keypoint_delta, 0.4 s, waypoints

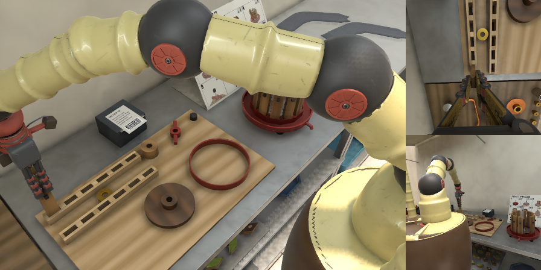R -389 732 520, 1 100 0, 72 -1 -69, 11. Base. Camera 884, 1 72 69, 100 -1 0

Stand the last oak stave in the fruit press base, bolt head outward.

R506447504503501496496501502 B500500500
